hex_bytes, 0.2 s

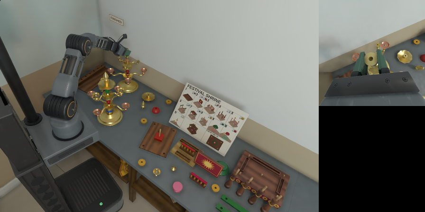R -157 797 1337, 67 54 51, 61 0 -79, 26. Base. Camera 1879, 7 70 71, 100 -9 0

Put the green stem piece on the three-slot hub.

68A7FA8EB800800800C44800800800
